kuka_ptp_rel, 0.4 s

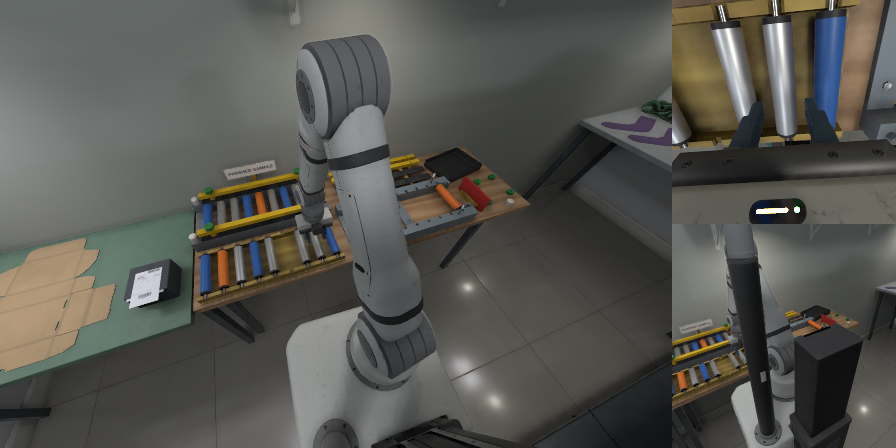R joints -10 29 129 -1 23 8, 454 70 69, 0 -1 -100, 6 -100 1, 45. Torso joints 522. Base. Camera -4 130 740, 59 -17 -79, -28 -96 0

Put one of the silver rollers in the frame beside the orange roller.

PTP_REL {A1 -0.08, A2 0.36, A3 -0.12, A4 -0.02, A5 -0.22, A6 0.09}
